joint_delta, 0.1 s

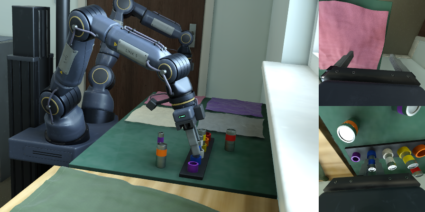R joints 13 28 -13 72 -4 54 -25, 570 -444 832, 35 0 -94, 1 100 0, 19. L joints 11 8 -5 100 -20 67 -9, 391 371 830, 0 0 -100, 0 100 0, 110. Torso joints 312. Base. Camera 678 -1469 1206, -20 95 -25, 97 22 6

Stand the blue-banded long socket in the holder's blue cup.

R500500500500500500500514 B500500500
